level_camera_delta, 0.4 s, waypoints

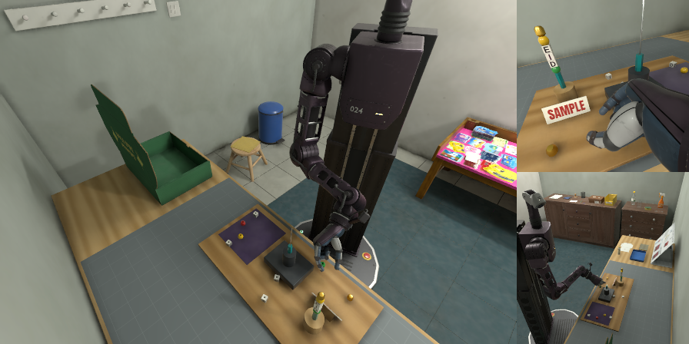R 181 669 372, 8 67 -73, -99 0 -11, 17, tips 13 19 104, 13 60 105, 5 37 63, -8 33 56, -18 33 50. Base. Camera 727, -1 65 76, 100 2 0

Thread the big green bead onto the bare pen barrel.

R492511565499487500501t499500500i500500500m500500500r500500499l501500499 B500500500
